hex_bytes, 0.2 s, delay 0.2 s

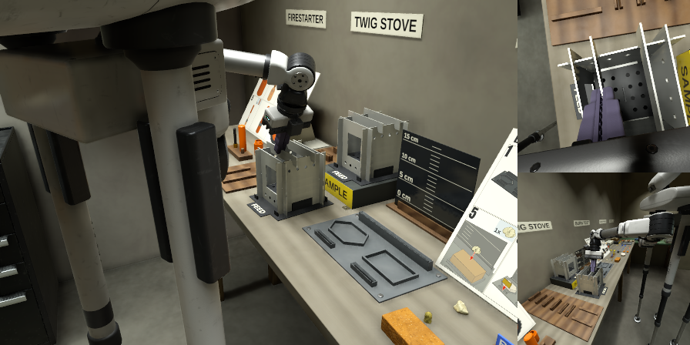R 38 364 1007, -20 91 37, 89 1 46, 1. Base. Camera 520, -2 39 92, 100 4 0

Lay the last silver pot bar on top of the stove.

800800800800800800C7C800800800
